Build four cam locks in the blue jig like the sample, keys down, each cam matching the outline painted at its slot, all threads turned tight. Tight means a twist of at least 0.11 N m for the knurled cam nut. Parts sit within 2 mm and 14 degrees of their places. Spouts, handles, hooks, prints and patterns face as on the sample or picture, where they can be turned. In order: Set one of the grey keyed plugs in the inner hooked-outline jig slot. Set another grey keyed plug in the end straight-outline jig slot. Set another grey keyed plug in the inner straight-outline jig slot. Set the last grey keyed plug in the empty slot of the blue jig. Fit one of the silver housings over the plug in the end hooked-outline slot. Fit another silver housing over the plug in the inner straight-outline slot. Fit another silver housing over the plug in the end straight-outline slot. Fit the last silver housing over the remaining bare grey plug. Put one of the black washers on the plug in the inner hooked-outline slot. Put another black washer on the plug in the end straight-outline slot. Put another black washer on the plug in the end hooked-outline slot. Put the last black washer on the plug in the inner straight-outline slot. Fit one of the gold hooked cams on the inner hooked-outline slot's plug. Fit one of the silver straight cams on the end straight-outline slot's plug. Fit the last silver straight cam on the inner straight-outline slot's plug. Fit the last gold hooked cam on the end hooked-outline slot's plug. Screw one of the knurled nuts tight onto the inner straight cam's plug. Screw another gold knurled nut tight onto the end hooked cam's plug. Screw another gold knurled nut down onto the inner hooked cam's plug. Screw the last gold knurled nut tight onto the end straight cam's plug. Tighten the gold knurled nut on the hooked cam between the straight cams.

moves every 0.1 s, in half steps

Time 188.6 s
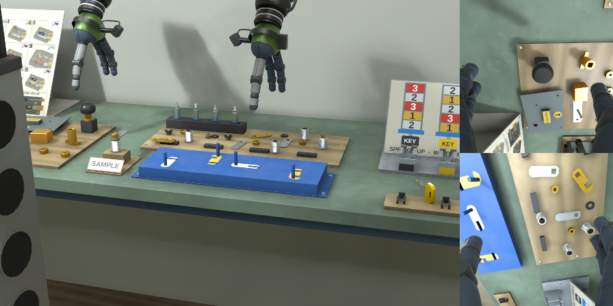C521 R522601615500600500539500592126t500425646i512574647m488574647e498515556 L421601658500600500461500408126t500575645i512426647m488426647e396515599

R498498497t500501500i500499500m500499500 L498498497
R503500508506500498500t500503501i500498501m500498501 L505500509508500497500
R511506527516500495500t500509503i500493502m500493502 L512506528518500494500
R512510531524490491500t500503500i500499500m500499500 L512508534528506488500
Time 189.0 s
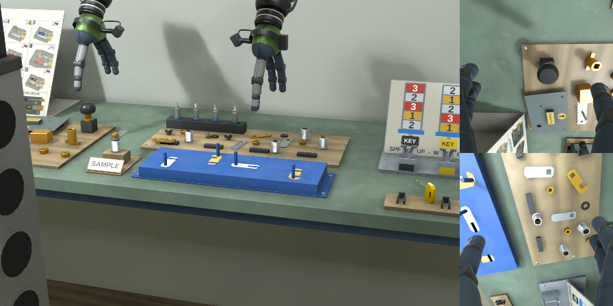C521 R523602618502600504539496592123t500430647i512570648m488570648e498515556 L422602660502600505461505408126t500575645i512426647m488426647e396515599

R507510522524474491500t500510503i500492502m500492502 L504504525538514483500
R499510508522460493500t500499498i500500499m500500499 L493498508542522479500
R489508493519448495500t500501499i500498499m500498499 L480486478543530476500
R481508479516438498500t500499497i500500498m500500498 L468476444540540476500
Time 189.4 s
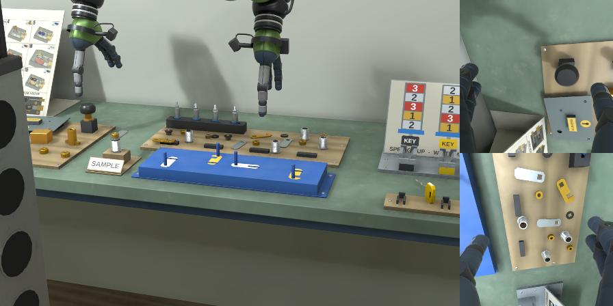C521 R524604620503599516519484597117t500433647i512567648m488567648e495520551 L421602662514596524453528416126t500575645i512426647m488426647e390526587

R474508467512430499500t500502499i500498499m500498499 L460466414537546476500
R468506454506422498500t500503499i500497499m500497499 L458462388531550478500
R465506443499414498500t500505501i500496501m500496501 L455460372524550481500
R465506436495410497500t500501500i500499500m500499500 L452462362517548486500
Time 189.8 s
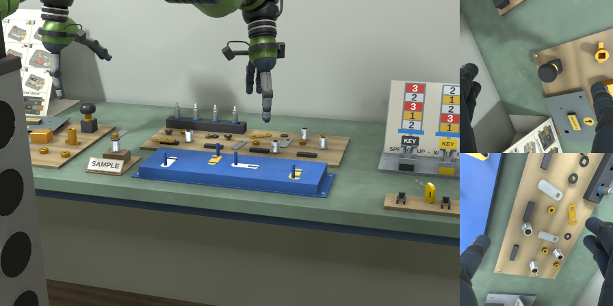C521 R519605615497598520483480597111t500436646i512564647m488564647e489529541 L416597649531589533440545434126t500575645i512426647m488426647e379539561

R468506434492408496500t500504500i500495500m500495500 L451464360511546489500
R469504435491408495500i500497499m500497499 L450466359508544491500
R472504438491408495500t500504500i500496500m500496500 L445470360505542493500
R474504444491408492500t500504500i500496500m500496500 L444474361503540498500
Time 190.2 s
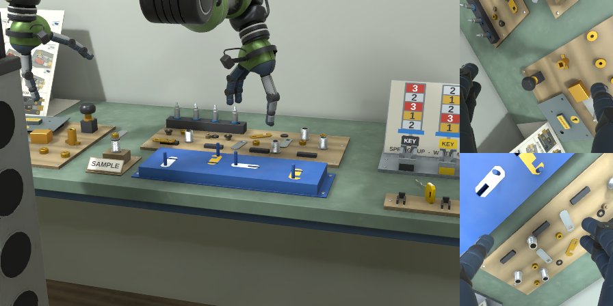C521 R514606604491599511435485574102t500440646i512560647m488560647e483535530 L408591625544585528428552455126t500575645i512426647m488426647e370542538

R474504451493406491500t500504500i500495500m500495500 L438476363498538501500
R475502459494406489500t500504500 L433480367497536505500
R473502465494406489500t500504500i500496500m500496500 L427482372494534512500
R469502471497408490500t500504500i500495500m500495500 L419486378494530518500
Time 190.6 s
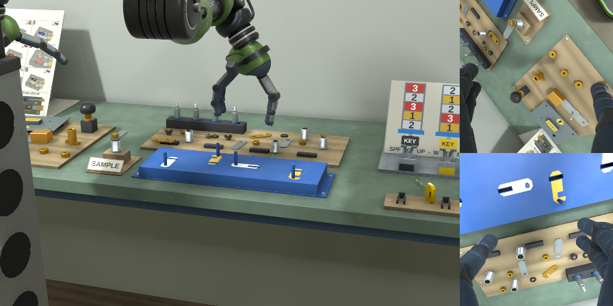C521 R510607598492600504409491539094t500444646i512555647m488555647e478539520 L399589607546586520420550467126t500575645i512426647m488426647e365540518

R467502478497408490500t500504500i500495500m500495500 L408488387491526525500
R464502483499408488500t500504500i500495500m500495500 L398490400489522531500
R460502488501412489500t500504500i500495500m500495500 L389490414488518540500
R458502492503422490500t500504500i500495500m500495500 L385490428487514548500
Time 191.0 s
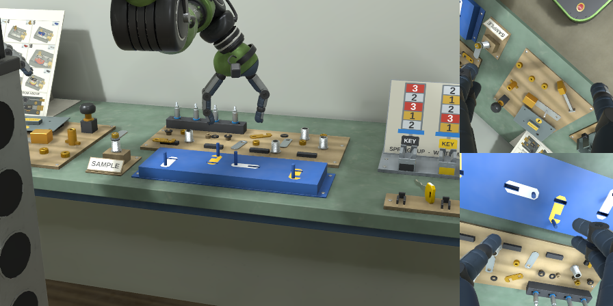C521 R505607595497600500400497492083t500449646i512549647m488549647e475541509 L383587590535593510410536477126t500575645i512426647m488426647e364536504

R463500496502436493500t500504500i500495500m500495500 L391490443487510548500
R475500497502458496500t500504500 L423492464490506536500
Rt500505500i500496500m500496500 L457496481
R496500498502492499500t500501500i500499500m500499500 L482498494
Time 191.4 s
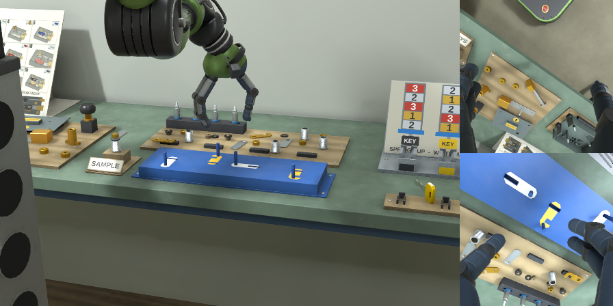C521 R501607595500600500407500464073t500454646i512544647m488544647e473542504 L369586583515599503403516479126t500575645i512426647m488426647e364534500

Rt500501500
hold
R499498498
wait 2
R498498497
L498498497
R499498496
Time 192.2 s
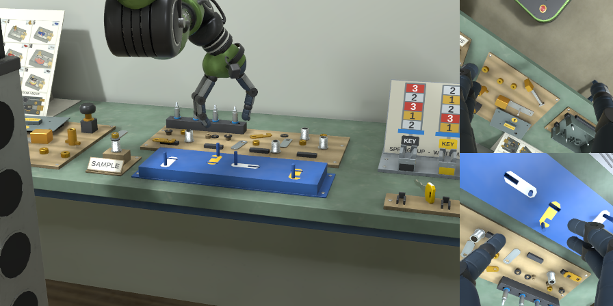C521 R500607595500600500407500464073t500454646i512544647m488544647e473542503 L369586583514599503403515479126t500575645i512426647m488426647e364534500

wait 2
L500500497
R499498498
hold
R499492498 L499494498
R499482498e500482500 L499482498e499482498
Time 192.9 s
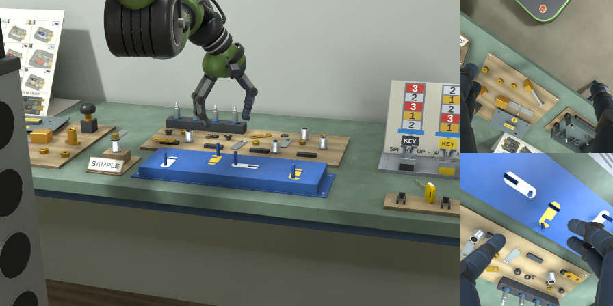C521 R500607595500600500407500464073t500454646i512544647m488544647e473542503 L369586583514599503403515479126t500575645i512426647m488426647e364534500

R499472498e500472500 L499472498e499472498
R499472498e501468502 L499470498e499468498
L500482497
hold
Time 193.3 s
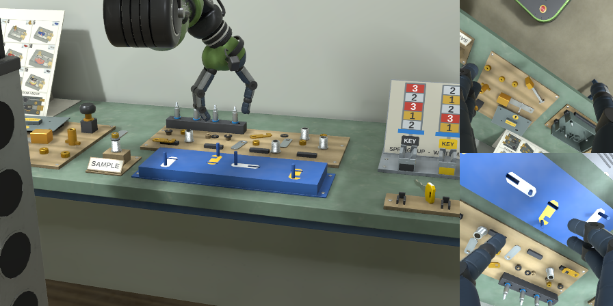C521 R500603595500600500407500464073t500454646i512544647m488544647e473538503 L368582583514599503403515479126t500575645i512426647m488426647e364530500

hold
hold
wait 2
R499498496 B501500499
R498498494 B502501498
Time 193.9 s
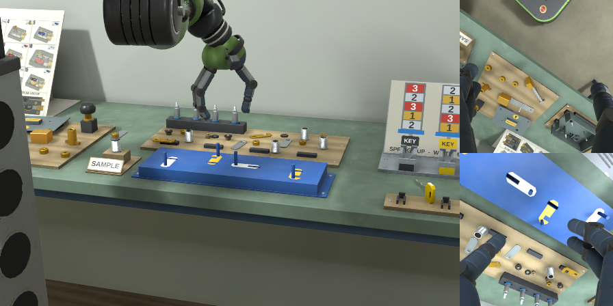C521 R500603595500600500407500464073t500454646i512544647m488544647e473538503 L369582583514599503403515479126t500575645i512426647m488426647e364530500

R495498494500498500500 B504501498
R492498493 B504501497
R491500492 B505502496
R491500489500498500500 B506502495
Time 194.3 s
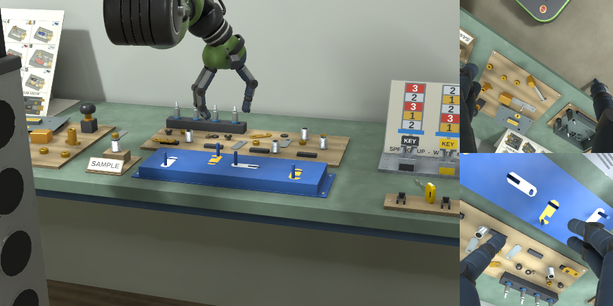C521 R500603595500600500407500464073t500454646i512544647m488544647e473538503 L370582585514599503403515480126t500575645i512426647m488426647e364530502

R489498486500498500500 B507502495
R487498487500496500500 B508502494
R486500486 B509503494
R484500484500496500500 B510503493
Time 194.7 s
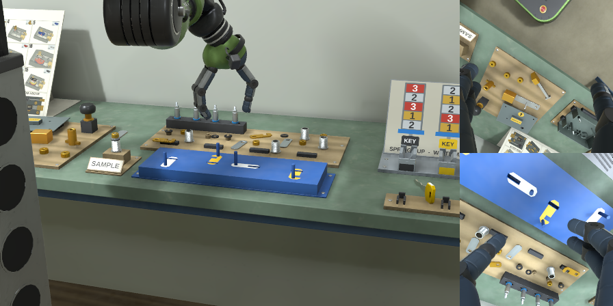C521 R501603595500600500407500464073t500454646i512544647m488544647e473538503 L371582589514599503403515482126t500575645i512426647m488426647e365530507

R483500483500496500500 B510504492
R482500481500496500500 B511504492
R480498480500494500500 B512504492
R479498479 B513503491
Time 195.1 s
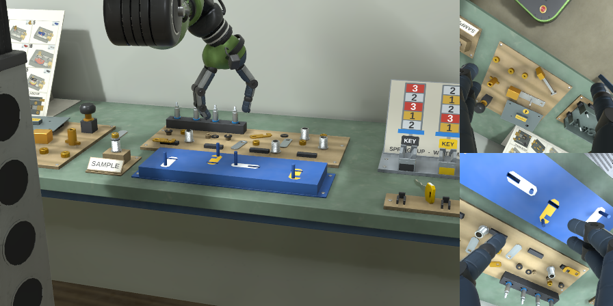C521 R500603595500600500407500464073t500454646i512544647m488544647e473538504 L374582595514599502402515484126t500575645i512426647m488426647e365530513

R479500479500494500500 B513504490
R479500476500494500500 B514504489
R476500476500494500500 B515505489
R474498475500494500500 B515505489
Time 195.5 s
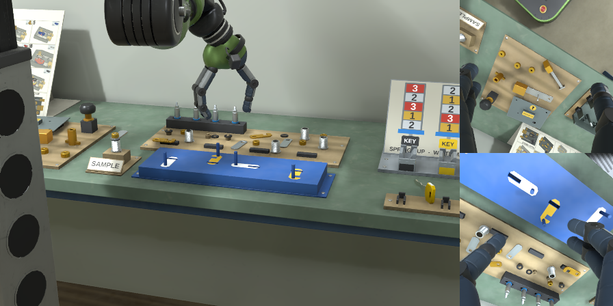C521 R501603595500600500407500464073t500454646i512544647m488544647e473538504 L378582602514599502402515487126t500575645i512426647m488426647e367530520

R474500475500494500500 B515505489
R474498472500494500500 B516504488
R474500473500494500500 B516505488
R475500471500492500500 B516505488
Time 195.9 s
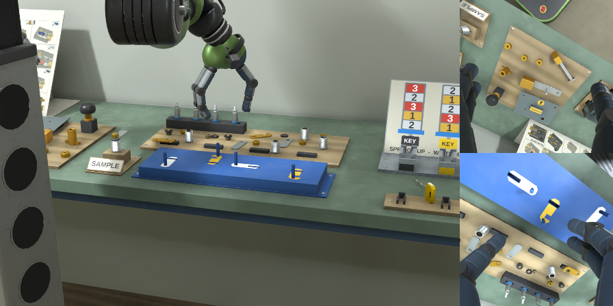C521 R501603595501600500407501464073t500454646i512544647m488544647e474538504 L382582611515599501402515490126t500575645i512426647m488426647e368530529

R475500472 B517505488
R471498472500492500500 B517505488
R471498472 B517505488
R472500471499492501500 B517505487
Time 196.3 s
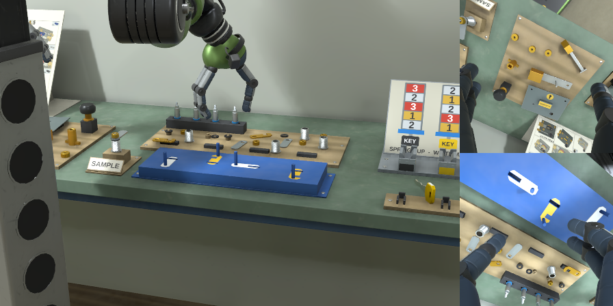C521 R501603596501600500407501464073t500454646i512544647m488544647e475537504 L387582619515599501401515494126t500575645i512426647m488426647e370530538

R472500471500492500500 B517505487
R473500470499492501500 B517506487
R472500472501492501500 B517505488
R471498472 B517505488
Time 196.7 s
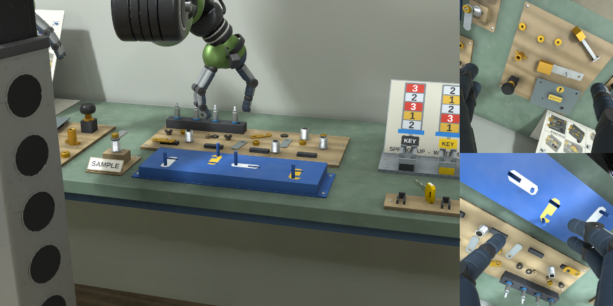C521 R501603596500600500407500464073t500454646i512544647m488544647e476536504 L392582627515599500401515498126t500575645i512426647m488426647e372530547

R471500472500494500500 B516505488
R474498472500494500500 B516505488
R473500473500492500500 B516505489
R475500474 B515505489
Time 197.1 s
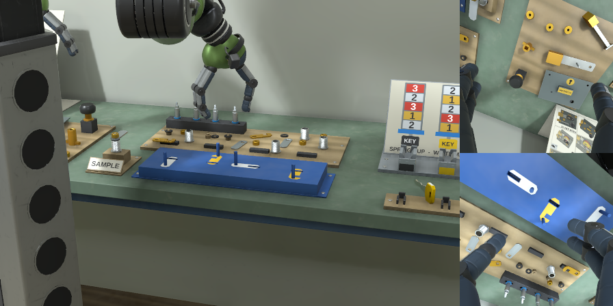C521 R500603596500600500407500464073t500454646i512544647m488544647e477535504 L397582635515599500401515501126t500575645i512426647m488426647e375530555

R474500474500494500500 B515505489
R476500476500494500500 B514504489
R476500476500494500500 B514504490
R478500476500494500500 B513504490
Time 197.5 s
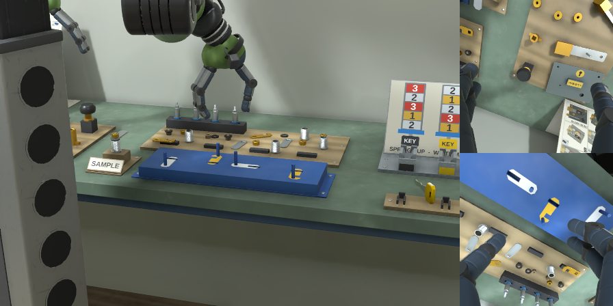C521 R500603596500600500407501464073t500454646i512544647m488544647e479534504 L402582642515599499401515504126t500575645i512426647m488426647e377530563

R480498477500494500500 B513504491
R480498480 B512503492
R480500480499496502500 B511503492
R483500483500496500500 B510503492
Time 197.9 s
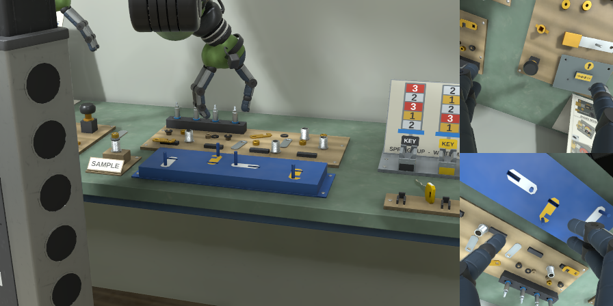C521 R500603596500600500407501464073t500454646i512544647m488544647e481533504 L407582647515599499401515507126t500575645i512426647m488426647e380530569

R484500481500496500500 B509503493
R484498484500496500500 B508503494
R486500485500496500500 B507503494
R486500488 B507502495
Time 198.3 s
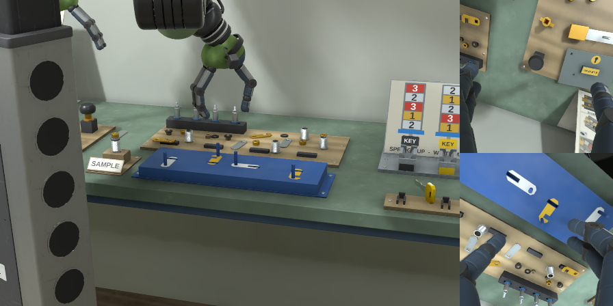C521 R500603595500600500407500463073t500454646i512544647m488544647e483532504 L410582651514599499401515509126t500575645i512426647m488426647e381530573

R488500489 B506502496
R492500490500498500500 B505501497
R494500491 B504501497
B503501498
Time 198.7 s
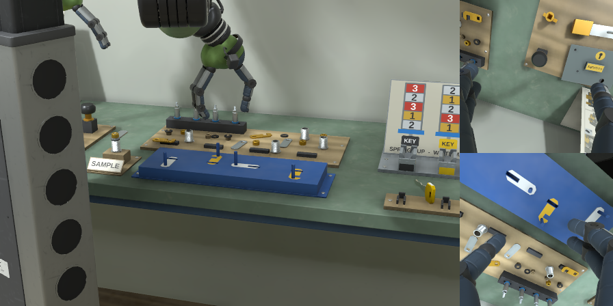C521 R500603595501600500407501463073t500454646i512544647m488544647e484531504 L412582654514599498402515510126t500575645i512426647m488426647e382530576

R496498495500498500500
hold
R497498498
hold
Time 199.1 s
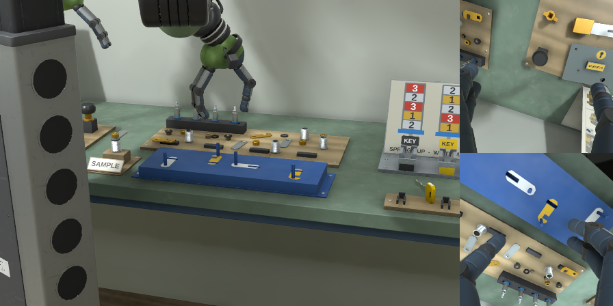C521 R499603595501600500407501463073t500454646i512544647m488544647e484531504 L412582654514599498402515510126t500575645i512426647m488426647e383530576

hold
hold
R503494517t500502500i500497500m500497500
R504490537t500510500i500489500m500489500
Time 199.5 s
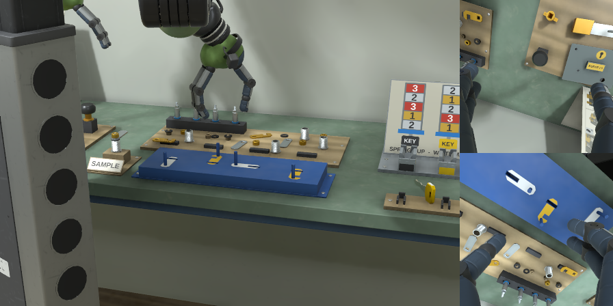C521 R500602596500600500407501463071t500455646i512543647m488543647e484531504 L412582654514599499402515510126t500575645i512426647m488426647e383530576

R507494565499500502500t500512500i500488500m500488500
R510502589t500512500i500488500m500488500
R512510612t500512500i500488500m500488500
R515514625501500503500t500512500i500488500m500488500
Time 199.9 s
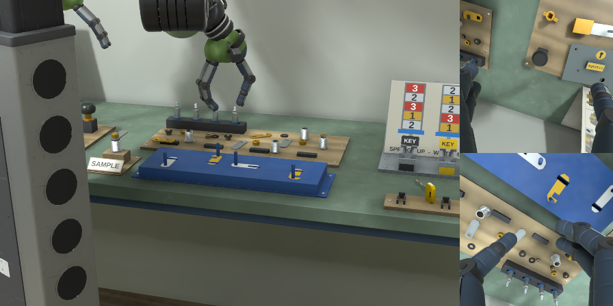C521 R501603607500600500407500462045t500468646i512530647m488530647e483535515 L412582654514599499402515510126t500575645i512426647m488426647e382530576

R518516632501500503500t500513500i500488500m500488500
R518516635501500503500t500505498i500497499m500497499
R518516635501500503500t500513495i500490497m500490497
R517516636t500503499i500498499m500498499
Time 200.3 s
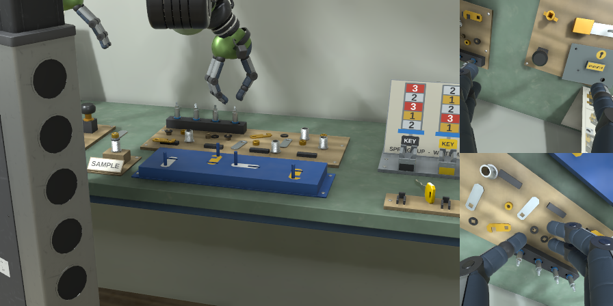C521 R504606630498600499407498463019t500482643i512519645m488519645e484538536 L412582654514599499402515510126t500575645i512426647m488426647e382530576

R516516634499500502500t500511497i500491498m500491498
R515518628499500502500t500515494i500488496m500488496
R511528602t500498501i500501501m500501501
R508536570t500491504i500505503m500505503
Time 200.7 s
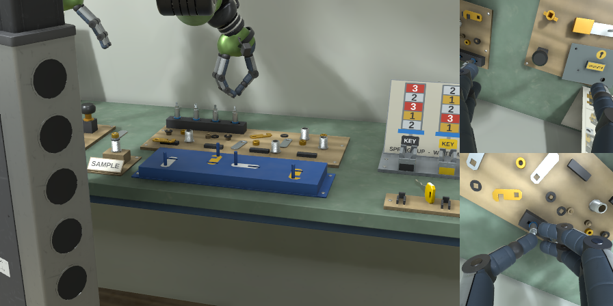C521 R506609649497600498407497463005t500490641i512512644m488512644e485536557 L412582654514599498402515510126t500575645i512426647m488426647e382530576

R504532537
R503520514502500501500
Rt500498501i500501500m500501500
R499502497
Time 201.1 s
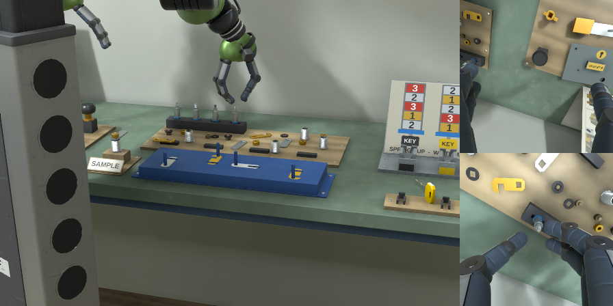C521 R506613652497600499407496463020t500481646i512518647m488518647e486535563 L412582654514599498402515510126t500575645i512426647m488426647e382530576

hold
hold
hold
hold
R501498498
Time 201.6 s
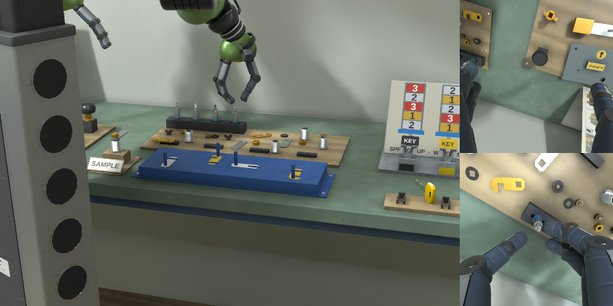C521 R506613653496600499407496463020t500480646i512518646m488518646e486535563 L412582654514599498402515510126t500575645i512426647m488426647e383530576

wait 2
R499506497
R499512497
R499522497
R499530497
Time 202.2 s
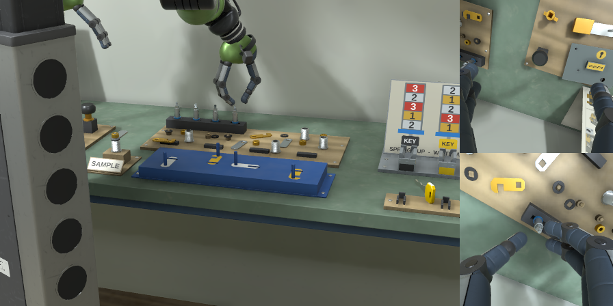C521 R507614653496600499407496463020t500480646i512518646m488518646e486535564 L412582654514599498402515510126t500575645i512426647m488426647e383530576

R499536497
R499536497
R498532499
R499528497
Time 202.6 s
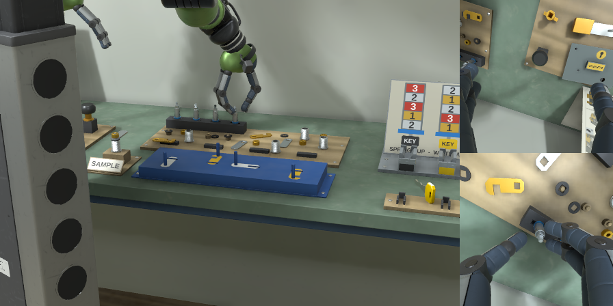C521 R507619652496600499407496463020t500480646i512518646m488518646e486534565 L412582654514599498402515510126t500575645i512426647m488426647e383530576

hold
R499510497
hold
Rt500505500i500496500m500496500
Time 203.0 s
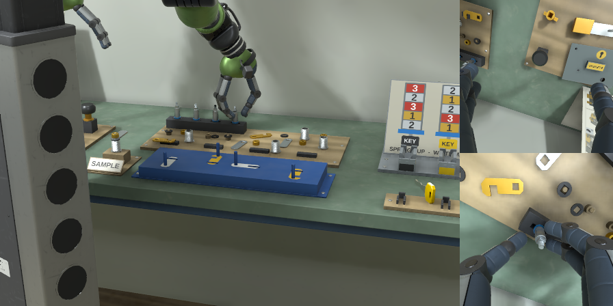C521 R507623652496600499407496463020t500480646i512518646m488518646e486534566 L412582654514599498402515510126t500575645i512426647m488426647e383530576

Ri500495500m500495500
Rt500506500
Rt500506500i500495500m500495500
Rt500506500i500495500m500495500
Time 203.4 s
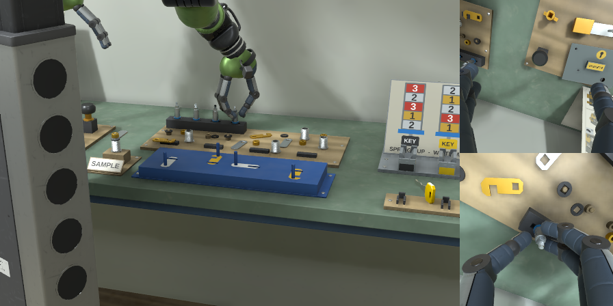C521 R507623652496600499407496463009t500487646i512513646m488513647e486534567 L412582654514599498402515510126t500575645i512426647m488426647e383530576

Rt500506500i500495500m500495500
Rt500506500i500495500m500495500
Rt500500499i500500499m500495500
R499498497i500500499m500494499
